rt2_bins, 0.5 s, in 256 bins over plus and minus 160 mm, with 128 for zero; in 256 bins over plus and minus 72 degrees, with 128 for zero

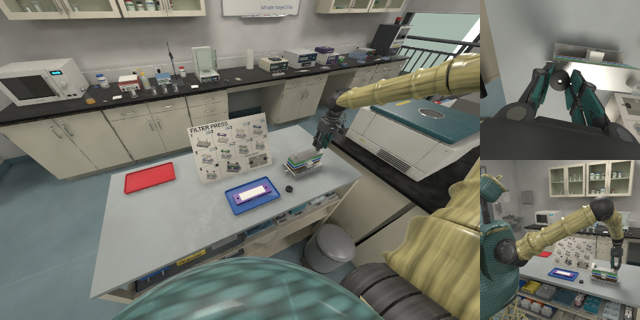R 685 -601 150, 0 -1 -100, -1 100 -1, 32. Base. Head -14 44. Camera 130 -21 686, 70 -17 -70, -24 -97 0

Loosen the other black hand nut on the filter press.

0 128 128 128 129 128 232 255 128 128 128 128 128
